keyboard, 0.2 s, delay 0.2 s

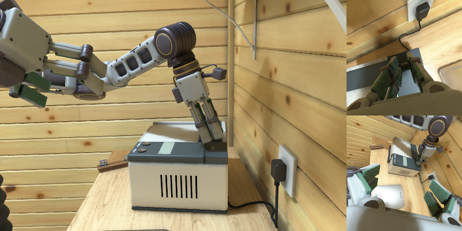R -167 70 479, 42 61 67, 90 -22 -37, 112. L 83 217 682, 34 94 -5, -14 0 -99, 23. Camera 414, -1 25 97, 100 4 0

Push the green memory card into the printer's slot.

L> a1 f6 x23
